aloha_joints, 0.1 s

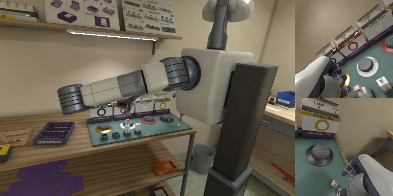R joints -20 13 -13 138 -26 -96 71, 354 -257 82, 15 10 -98, 54 -84 0, 17, tips 15 24 125, 15 69 126, 6 44 74, -10 40 66, -21 39 59. L joints 61 52 -86 131 21 -72 76, 470 127 159, 13 -3 -99, -97 20 -14, 7, tips 15 -31 124, 16 -62 125, 6 -43 74, -10 -40 66, -22 -39 59. Torso joints 790. Camera -304 657 564, 71 -63 -31, -65 -76 7
[1.067, 0.903, -1.508, 2.285, 0.366, -1.258, 1.321, 0.07, 0.015, -0.031, 0.124, 0.016, -0.062, 0.125, 0.006, -0.043, 0.074, -0.010, -0.040, 0.066, -0.022, -0.039, 0.059, -0.343, 0.224, -0.227, 2.411, -0.449, -1.673, 1.244, 0.18, 0.015, 0.024, 0.125, 0.015, 0.069, 0.126, 0.006, 0.044, 0.074, -0.010, 0.040, 0.066, -0.021, 0.039, 0.059, 0.790]

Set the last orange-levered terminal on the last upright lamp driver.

[1.067, 0.904, -1.508, 2.285, 0.366, -1.258, 1.320, 0.07, 0.015, -0.031, 0.124, 0.016, -0.062, 0.125, 0.006, -0.044, 0.073, -0.010, -0.040, 0.066, -0.021, -0.039, 0.059, -0.351, 0.208, -0.213, 2.386, -0.475, -1.670, 1.283, 0.18, 0.015, 0.024, 0.125, 0.015, 0.069, 0.126, 0.006, 0.044, 0.074, -0.010, 0.040, 0.066, -0.021, 0.039, 0.059, 0.790]
